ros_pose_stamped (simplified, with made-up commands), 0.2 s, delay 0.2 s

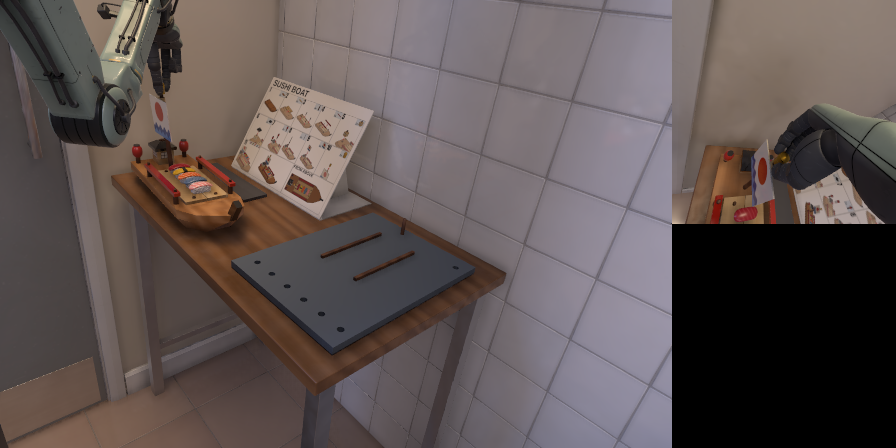R 286 580 1110, 1 5 -100, 21 98 5, 14, tips 20 40 149, 31 73 150, 9 73 150, -13 48 80. Base. Camera 230 -644 1372, 38 80 -46, 92 -37 10
pose: {position: {x: 0.2856, y: 0.5805, z: 1.1097}, orientation: {x: 0.107, y: 0.994, z: 0.026, w: 0.002}}
gripper: {position: 0.0139}
thumb: {thumb_x: 0.0197, thumb_y: 0.0399, thumb_z: 0.1488}
index: {index_x: 0.0307, index_y: 0.0730, index_z: 0.1497}
middle: {middle_x: 0.0085, middle_y: 0.0726, middle_z: 0.1496}
ring: {ring_x: -0.0134, ring_y: 0.0484, ring_z: 0.0796}
base: {forward: 0.0000, left: 0.0000, turn_left: 0.000}

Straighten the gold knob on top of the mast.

gripper: {position: 0.0000}
thumb: {thumb_x: 0.0196, thumb_y: 0.0454, thumb_z: 0.1472}
index: {index_x: 0.0304, index_y: 0.0703, index_z: 0.1489}
middle: {middle_x: 0.0085, middle_y: 0.0698, middle_z: 0.1495}
ring: {ring_x: -0.0134, ring_y: 0.0484, ring_z: 0.0771}
base: {forward: 0.0001, left: 0.0000, turn_left: 0.000}
